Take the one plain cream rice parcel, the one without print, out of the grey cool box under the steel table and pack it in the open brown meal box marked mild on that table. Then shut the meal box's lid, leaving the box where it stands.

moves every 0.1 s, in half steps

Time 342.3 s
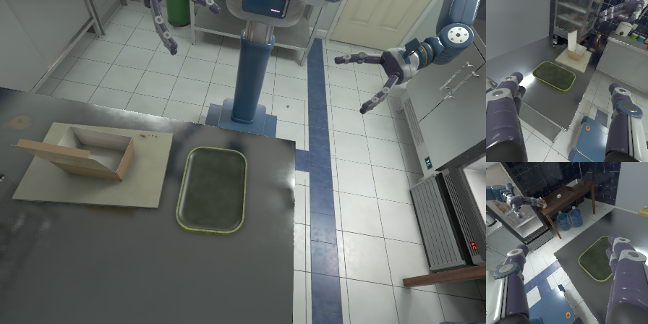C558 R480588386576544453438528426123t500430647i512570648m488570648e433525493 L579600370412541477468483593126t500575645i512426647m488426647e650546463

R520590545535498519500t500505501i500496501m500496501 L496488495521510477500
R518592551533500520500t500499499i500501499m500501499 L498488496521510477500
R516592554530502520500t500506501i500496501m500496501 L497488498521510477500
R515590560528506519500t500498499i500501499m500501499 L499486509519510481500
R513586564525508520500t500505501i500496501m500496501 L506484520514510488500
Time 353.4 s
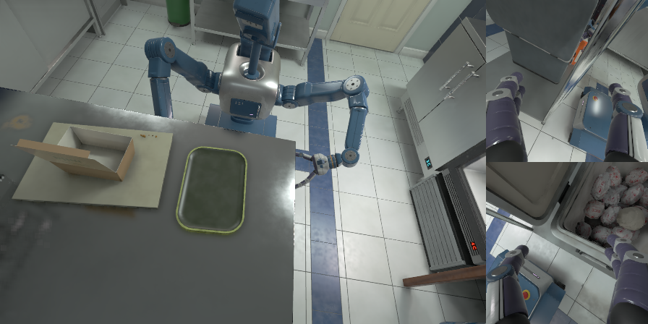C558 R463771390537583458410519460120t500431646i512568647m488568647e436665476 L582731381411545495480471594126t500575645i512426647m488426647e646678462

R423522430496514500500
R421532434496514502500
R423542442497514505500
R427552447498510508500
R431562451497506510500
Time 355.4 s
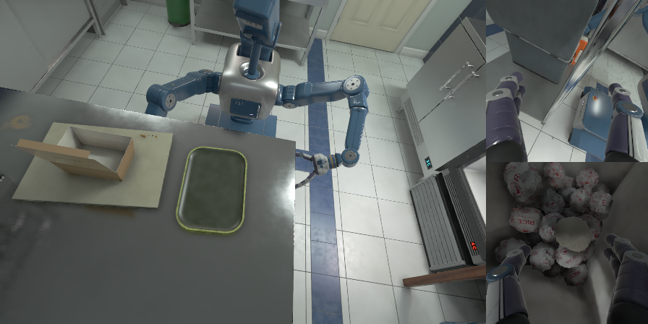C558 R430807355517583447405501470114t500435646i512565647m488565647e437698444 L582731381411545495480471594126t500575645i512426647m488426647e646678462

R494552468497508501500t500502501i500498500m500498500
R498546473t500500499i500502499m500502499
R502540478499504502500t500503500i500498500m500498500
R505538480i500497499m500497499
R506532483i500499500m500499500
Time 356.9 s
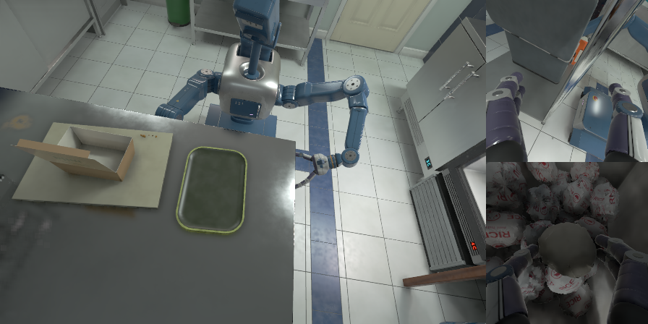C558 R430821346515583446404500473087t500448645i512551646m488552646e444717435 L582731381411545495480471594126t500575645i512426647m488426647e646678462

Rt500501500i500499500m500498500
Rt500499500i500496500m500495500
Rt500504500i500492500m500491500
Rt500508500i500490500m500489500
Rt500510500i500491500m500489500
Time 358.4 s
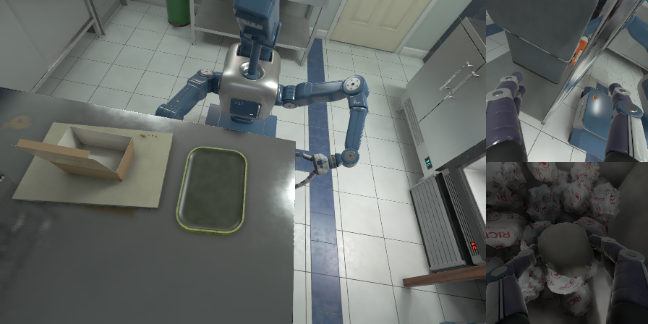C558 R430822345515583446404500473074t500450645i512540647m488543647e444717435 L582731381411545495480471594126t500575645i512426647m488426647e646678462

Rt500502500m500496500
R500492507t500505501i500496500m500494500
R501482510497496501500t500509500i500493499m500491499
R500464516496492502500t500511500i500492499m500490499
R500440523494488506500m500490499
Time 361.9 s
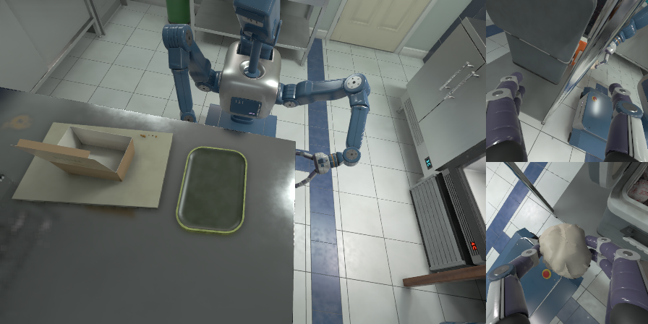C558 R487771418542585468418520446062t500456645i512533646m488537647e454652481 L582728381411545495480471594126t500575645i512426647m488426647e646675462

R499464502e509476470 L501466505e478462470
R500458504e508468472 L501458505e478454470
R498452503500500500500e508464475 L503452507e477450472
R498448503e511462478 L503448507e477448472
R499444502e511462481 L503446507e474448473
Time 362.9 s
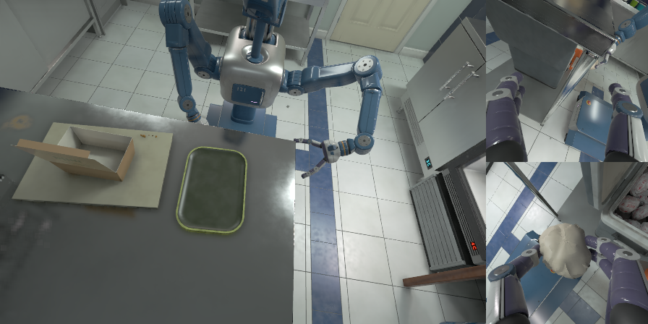C558 R487748418542585468418520446061t500456645i512533646m488537647e454630482 L582704381411545495480471594126t500575645i512426647m488426647e647653463

R500454504e510466468 L502456508e475450468
R498454503e509466470 L503456507e476450469
R499454502e510464468 L503454507e475448468
R499452502e510464468 L503452507e475448468
R501454503e511464467 L503454507e475448468
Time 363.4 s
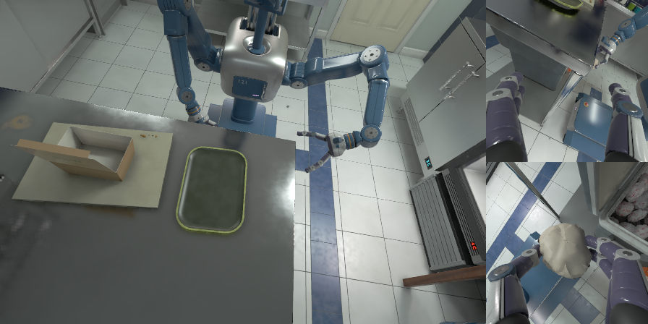C558 R487736418542585468418520446061t500456645i512533646m488537647e454619483 L582693381411545495480471594126t500575645i512426647m488426647e647642463

R498452503e509464470 L503454507e473448467
R498454503e510464468 L503454507e474448466
R498456503e509466466 L505456508e474450466
R501452503e512464468 L505452508e473448467
R501452503e511464469 L503452507e473448467
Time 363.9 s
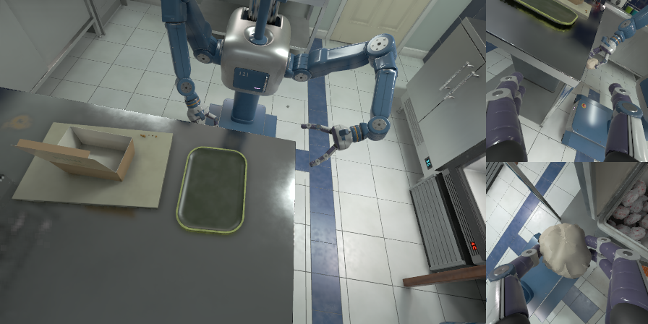C558 R487725418542585468418520446061t500456645i512533646m488537647e454607483 L582681381411545495480471594126t500575645i512426647m488426647e647631464

R498454503e511466467 L503456507e471448466
R498456503e509466466 L503458507e472448465
R498454503e511464467 L503454507e472448465
R500454504e511466467 L505454508e471448466
R500454504e512466465 L504454509e472448465
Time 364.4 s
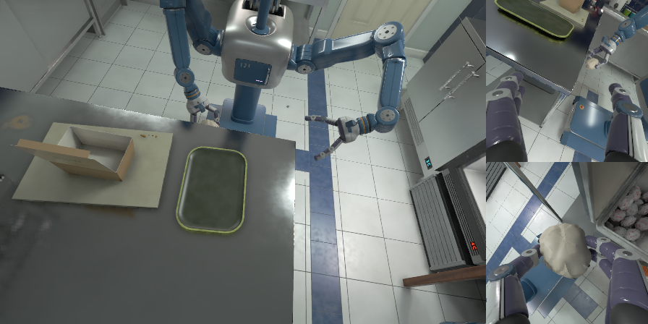C558 R487713418542585468418520446061t500456645i512533646m488537647e454596483 L582670381411545495480471594126t500575645i512426647m488426647e647620464

R498454503e512466465 L504454509e472448465
R499456502e512466465 L503456507e471446464
R499454502e512466465 L505454508e471446464
R500454504e513466466 L505454508e471446464
R500452504e512464468 L505454508e471446464
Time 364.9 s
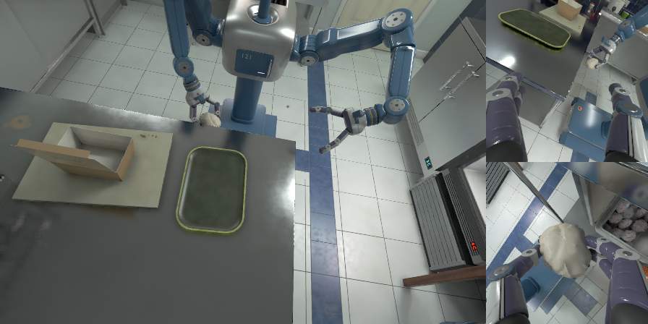C558 R487702418542585468418520446061t500456645i512533646m488537647e454585483 L582659381411545495480471594126t500575645i512426647m488426647e648608464

R498452503e512464465 L505454508e469444463
R498452503e512464465 L504452509e471444464
R498454503e513466463 L504454509e469446463
R500454504e513466463 L505454508e469446463
R500456504e513466463 L505456508e468446460
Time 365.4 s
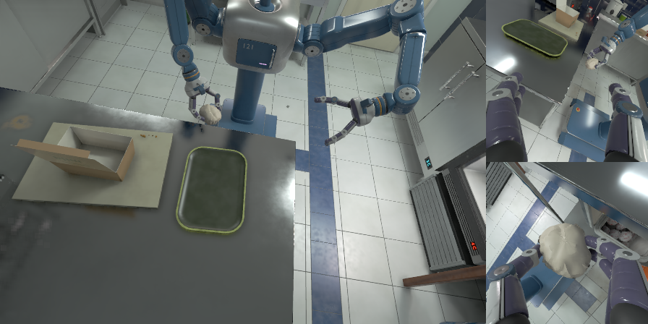C558 R487692418542585468418520446061t500456645i512533646m488537647e453573483 L582648381411545495480471594126t500575645i512426647m488426647e648597464

R498452503e513464463 L505454508e467444462
R498452503e513464463 L504454509e469444463
R498450503e514464464 L504452509e469444463
R500454504e514464462 L505454508e467444462
R500458504e514468457 L506458509e468446460
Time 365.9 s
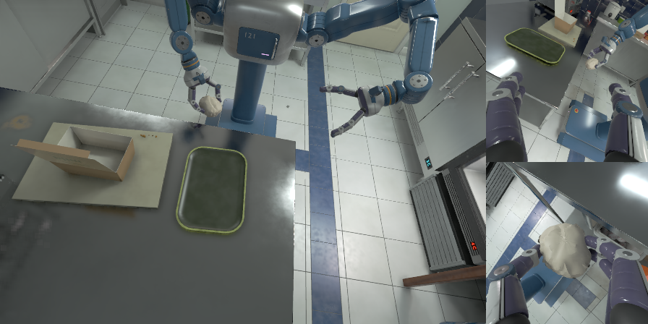C558 R487679418542585468418520446061t500456645i512533646m488537647e453561483 L582636381411545495480471594126t500575645i512426647m488426647e648586465

R498466503e511470451 L506466509e469448458
R499474502e512480453 L504474509e469456458
R499480502e514490457 L505480508e466466459
R500486504 L505486508
hold
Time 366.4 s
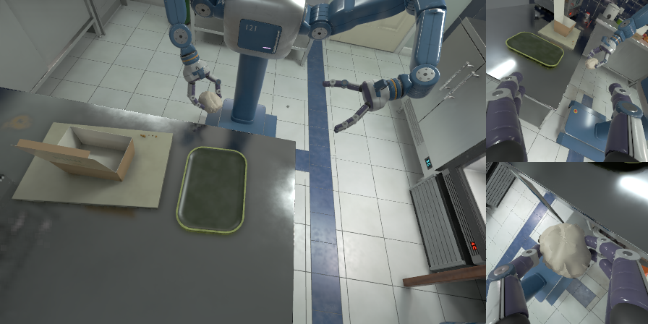C558 R487674418542585468418520446061t500456645i512533646m488537647e452555482 L582631381411545495480471594126t500575645i512426647m488426647e649579464

hold
hold
hold
hold
R500494504 L505494510
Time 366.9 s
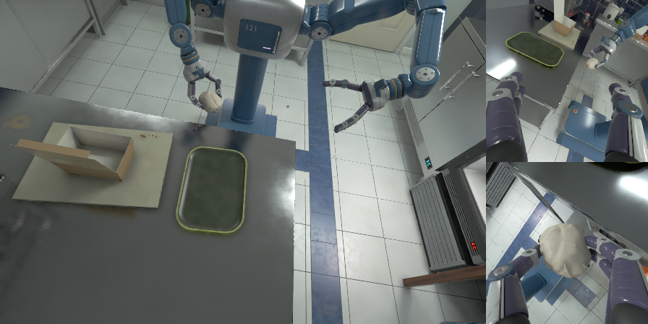C558 R487674418542585468418520446061t500456645i512533646m488537647e453555482 L582631381411545495480471594126t500575645i512426647m488426647e649579464

R500484504e517496461 L505484510e466472459
R500470504e518482459 L505470510e466458459
R498458503e515470460 L505458508e465444458
R498448503e515464467 L504448509e464440459
R498440503e517458473 L504440509e463434461
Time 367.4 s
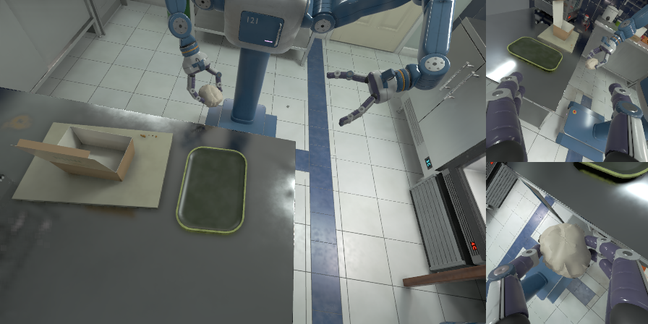C558 R487665418542585468418520446061t500456645i512533646m488537647e453547482 L582621381411545495480471594126t500575645i512426647m488426647e649571465

R500442504e518460471 L505442510e463438461
R500452504e516464463 L506452509e465442458
R498452503e514466462 L506454509e465442458
R498454503e514466462 L506456509e465442458
R498454503e515466460 L505454510e465442458
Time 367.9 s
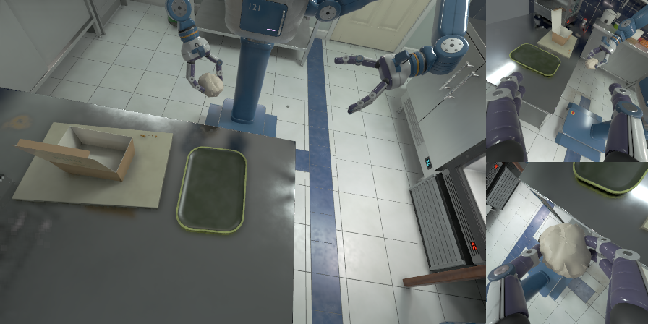C558 R487653418542585468418520446061t500456645i512533646m488537647e453535484 L582609381411545495480471594126t500575645i512426647m488426647e649560465

R500454504e516466458 L505454510e463442457
R498452503e515466460 L505454510e463440457
R498454503e515466460 L505454510e463440457
R498454503e515466460 L505454510e463442457
R500460504e515468455 L506460509e462442454
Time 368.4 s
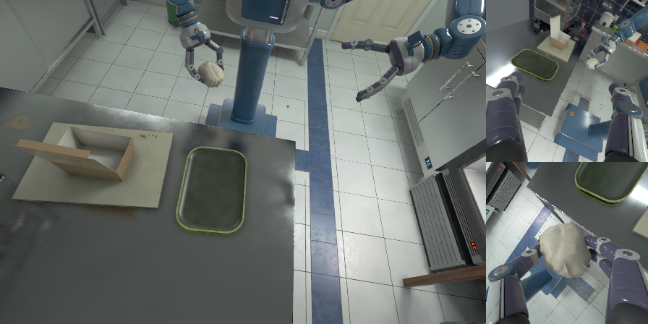C558 R487641418542585468418520446061t500456645i512533646m488537647e453523484 L582598381411545495481471594126t500575645i512426647m488426647e649548465

R500470504e513474447 L506470509e463448452
R500486504e515492448
R498494503
hold
hold
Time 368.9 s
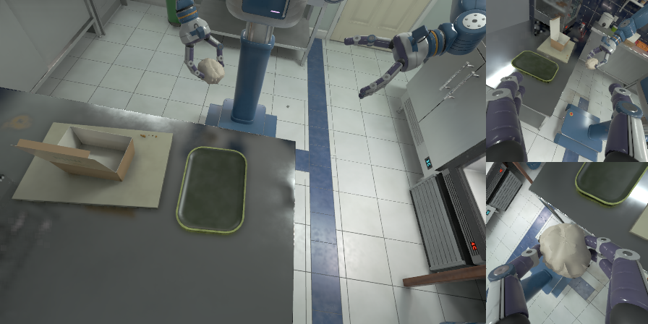C558 R487639418542585468418520446061t500456645i512533646m488537647e452519482 L582596381411545495481471594126t500575645i512426647m488426647e649544465

hold
hold
hold
hold
R490500494500502500500
R477500479500506500500
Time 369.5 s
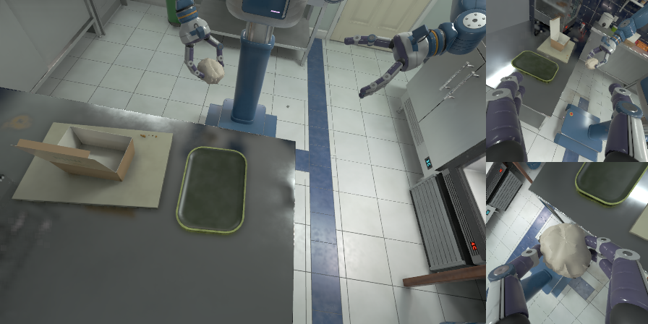C558 R487639418542585468418520446061t500456645i512533646m488537647e451519482 L582595381411545495481471594126t500575645i512426647m488426647e649544465

R456504457497512501500
R435504437496516500500
R419506425496520500500
R412506426497522501500
R409504431496522502500
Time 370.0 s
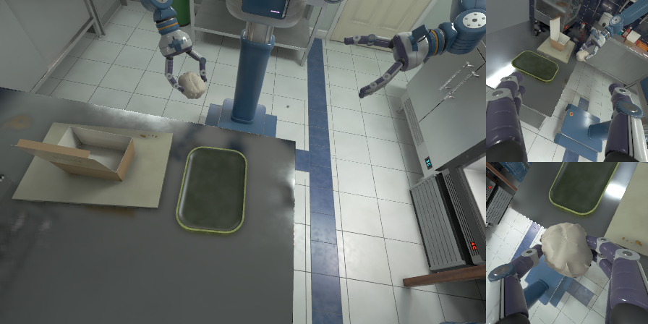C558 R473641402538584461412520456061t500456645i512533646m488537647e437529478 L582595381411545495480471594126t500575645i512426647m488426647e649544465

R407502434495522504500
R405502440495524504500
R401502443497526505500
R399500446496526507500
R400498449498526508500
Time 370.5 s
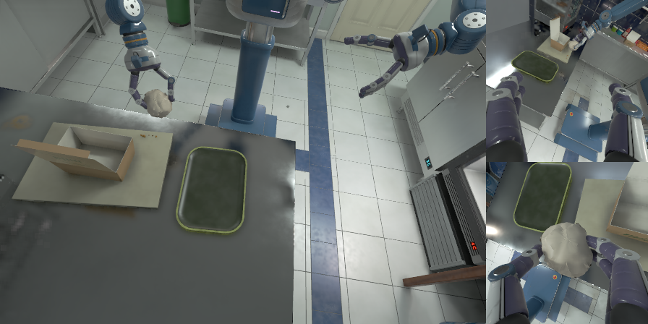C558 R448644380526583451404516476061t500456645i512533646m488537647e429538472 L582595381411545495480471594126t500575645i512426647m488426647e649544465

R402498450498528508500
R400498449498528511500
R403498451498528511500
R403498451498530511500
R409498457498528511500
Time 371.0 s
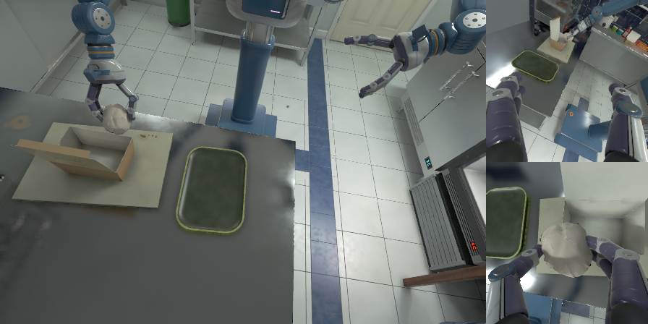C558 R422645365508583446400510500061t500456645i512533646m488537647e428545464 L582595381411545495480471594126t500575645i512426647m488426647e649544465

R422498462498524511500
R443496475499518509500
R466494487499512506500
R484492500
hold
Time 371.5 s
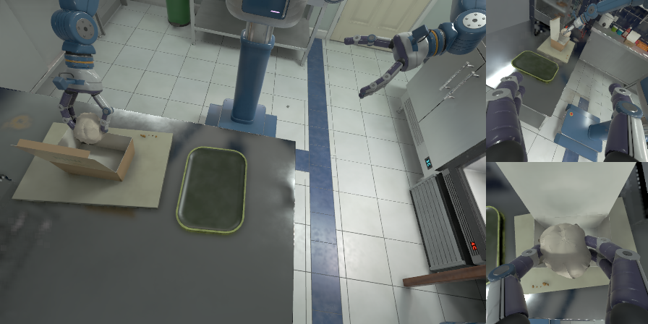C558 R409646356497583444401505512061t500456645i512533646m488537647e430549458 L582595381411545495480471594126t500575645i512426647m488426647e649544465

R498494511501502503500
hold
hold
hold
hold
hold
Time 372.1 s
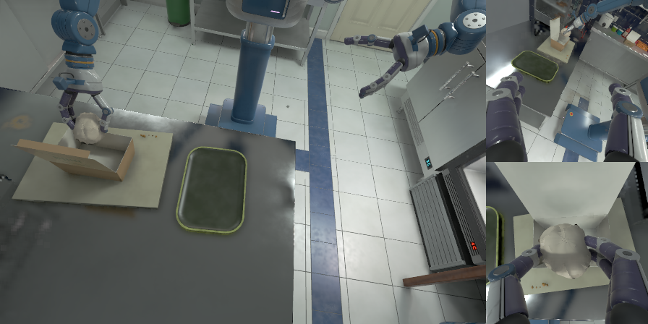C558 R409646356496583445401504513061t500456645i512533646m488537647e430549458 L582595381411545495481471594126t500575645i512426647m488426647e649544465

R499494513
hold
hold
hold
hold
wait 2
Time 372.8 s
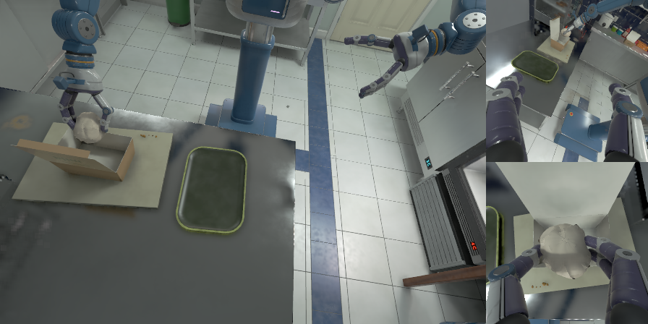C558 R409646357496583445401504513061t500456645i512533646m488537647e430549458 L582595381411545495481471594126t500575645i512426647m488426647e649544465

hold
hold
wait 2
R495504504
R492514498502502501500
R489532491503500502500
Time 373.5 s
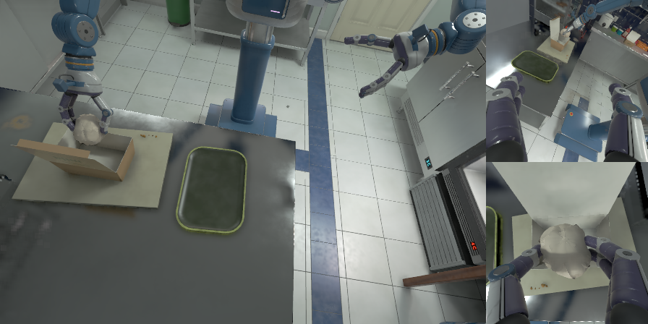C558 R408648356496583445401504513061t500456645i512533646m488537647e431551456 L582595381411545495480471594126t500575645i512426647m488426647e649544465

R484546483505500503500
R486554485
R492556490503502502500
R497558498
R499554502
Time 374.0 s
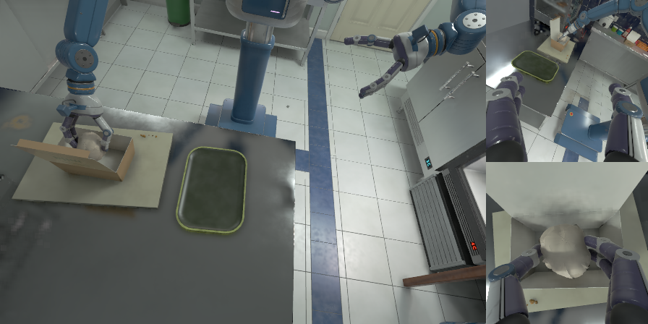C558 R406663351495585448401502513061t500456645i512533646m488537647e434563446 L582595381411545495480471594126t500575645i512426647m488426647e649544465

R498546503500500500500
R497534505
R498522508
R498510508
hold
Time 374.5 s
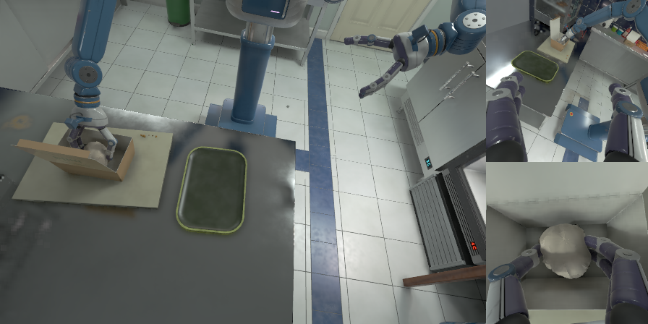C558 R406672350496586448401503513061t500456645i512533646m488537647e434570443 L582595381411545495480471594126t500575645i512426647m488426647e649544465

R499498509
Rt500506500i500500501m500496499
Rt500498501i500511501m500507500
Rt500492501i500517501m500513500
Rt500493500i500516499m500512499
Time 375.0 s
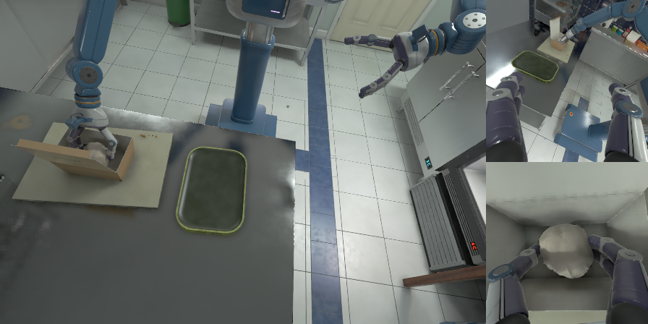C558 R406672350495586448401502513071t500453646i512539647m488543647e434570443 L582595381411545495481471594126t500575645i512426647m488426647e649544465

Rt500494499i500512498m500508499
Rt500497499i500505499
Rt500499500i500501500m500501500
Rt500501500m500499500
hold
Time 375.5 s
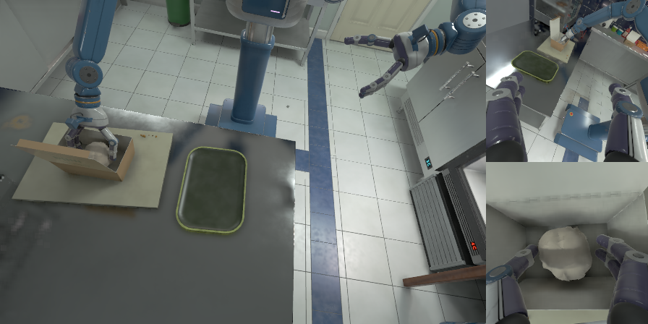C558 R406672350495585448401502513088t500447645i512552646m488552646e434570443 L582595381411545495481471594126t500575645i512426647m488426647e649544465

Ri500499500
hold
hold
hold
hold
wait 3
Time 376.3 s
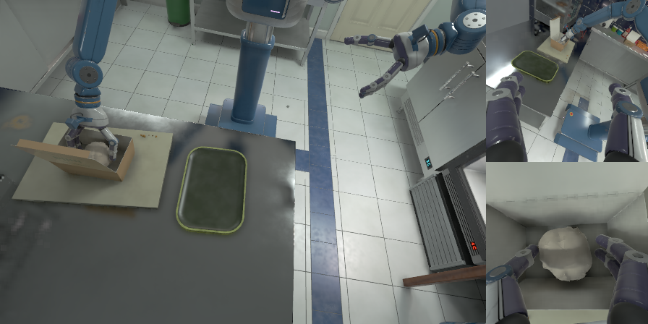C558 R406672350495586448401502513087t500448645i512551646m488551646e434570443 L582595381411545495481471594126t500575645i512426647m488426647e649544465

hold
hold
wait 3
Rt500501501
hold
hold
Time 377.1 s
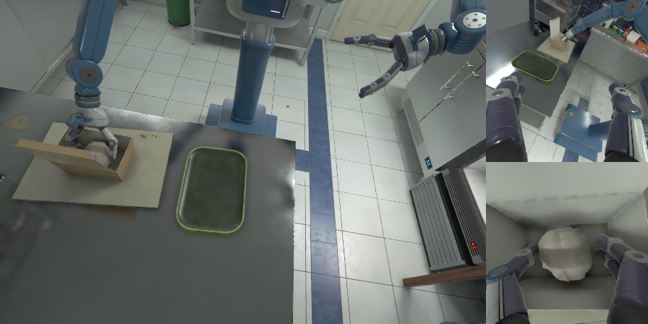C558 R406672350495586448401502513087t500448646i512551646m488551646e434570443 L582595381411545495481471594126t500575645i512426647m488426647e649544465

hold
hold
Rt500501500
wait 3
Rt500501499
hold
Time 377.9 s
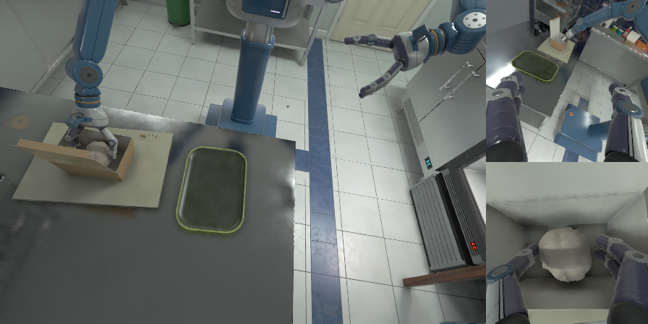C558 R406672350496585448401502513086t500448646i512551646m488551646e434570443 L582595381411545495481471594126t500575645i512426647m488426647e649544465

hold
hold
hold
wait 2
Rt500500501
hold
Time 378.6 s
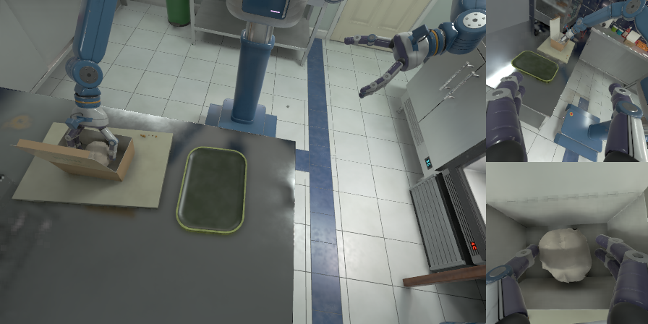C558 R406672350495586448401502513086t500448645i512551646m488551646e434570443 L582595381411545495481471594126t500575645i512426647m488426647e649544465

hold
hold
hold
hold
hold
hold
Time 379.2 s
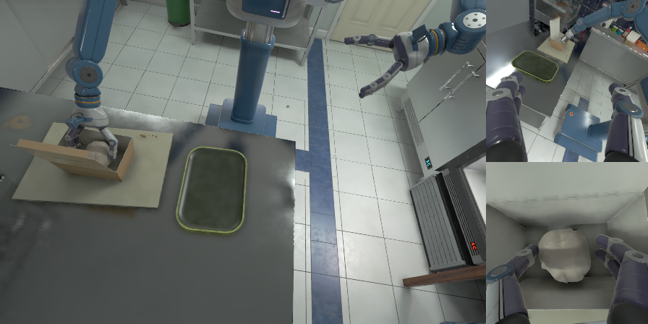C558 R406672350496586448401502513087t500447646i512551646m488551646e434570443 L582595381411545495481471594126t500575645i512426647m488426647e649544465

Rt500501499
hold
hold
Rt500501500
hold
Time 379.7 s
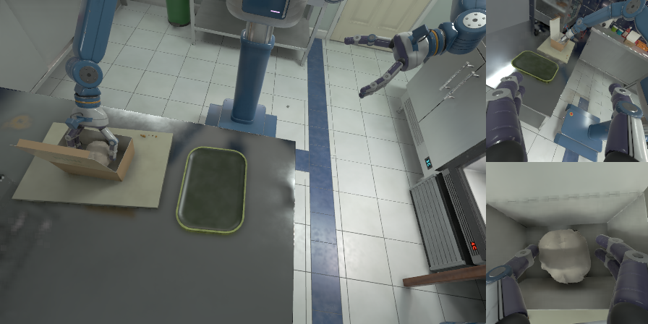C558 R406672350496585448401502513087t500448645i512551646m488551646e434570443 L582595381411545495481471594126t500575645i512426647m488426647e649544465

hold
hold
hold
hold
hold
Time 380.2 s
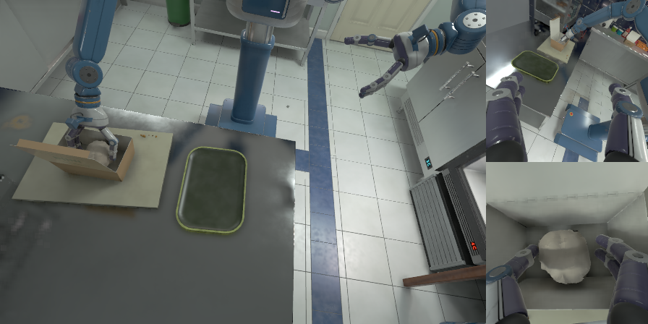C558 R406672350496586448401502513087t500448645i512551646m488551646e434570443 L582595381411545495481471594126t500575645i512426647m488426647e649544465

Rt500501501
hold
hold
hold
Rt500502500
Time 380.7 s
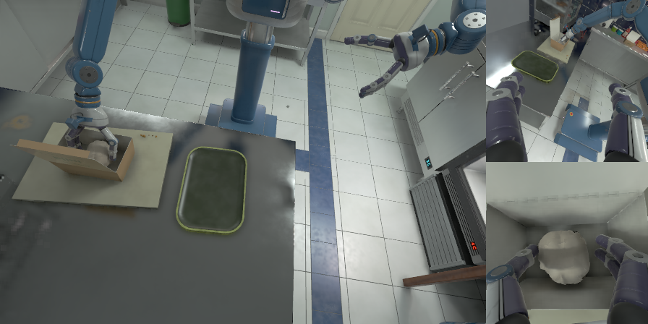C558 R406672350496585448401503513087t500447646i512551646m488551646e434570443 L582595381411545495481471594126t500575645i512426647m488426647e649544465

hold
hold
hold
hold
hold
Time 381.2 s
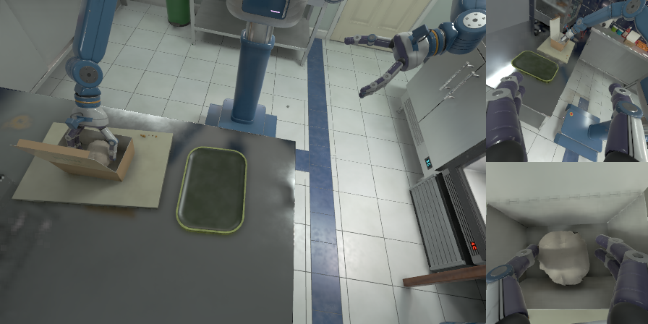C558 R406672350496585448401503513086t500448646i512551646m488551646e434570443 L582595381411545495481471594126t500575645i512426647m488426647e649544465

hold
hold
hold
Rt500501500
hold
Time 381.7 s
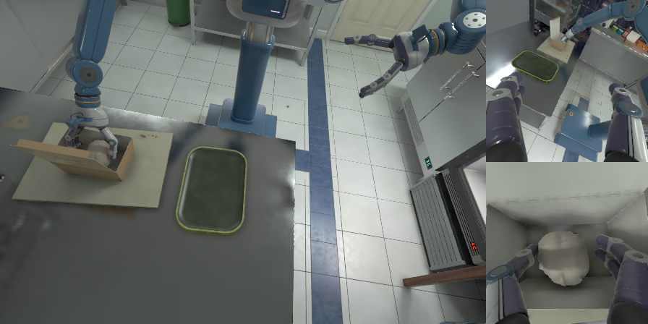C558 R406672350496585448401503513087t500448646i512551646m488551646e434570443 L582595381411545495481471594126t500575645i512426647m488426647e649544465

hold
hold
hold
hold
hold
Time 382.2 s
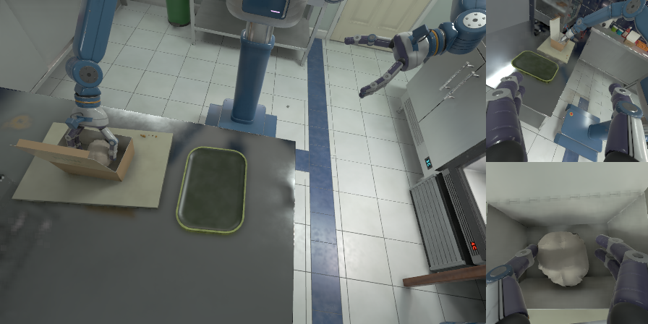C558 R406672350496585448401503513087t500447646i512551646m488551646e434570443 L582595381411545495481471594126t500575645i512426647m488426647e649544465

Rt500502500
hold
hold
hold
hold
